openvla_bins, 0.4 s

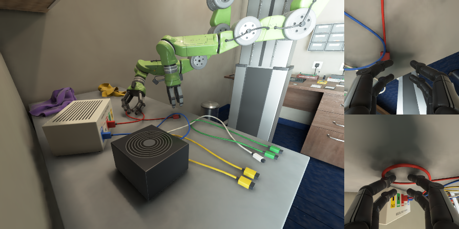R -202 -20 775, -16 93 -34, 97 8 -23, 24, tips 18 -19 147, 18 21 147, -18 19 147, -18 -19 147. L 18 -59 769, 15 89 43, -20 -40 90, 35, tips 18 25 146, 18 -26 147, -18 -25 147, -18 25 146. Base. Camera 325, -2 -91 -41

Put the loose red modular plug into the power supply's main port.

105 125 135 128 128 128 42 128 128 128 128 127 127 128 128 128 128 128 128 128 128 128 128 128 128 70 128 128 128 128 128 128 128 128 128 128 128 128 128 128 128
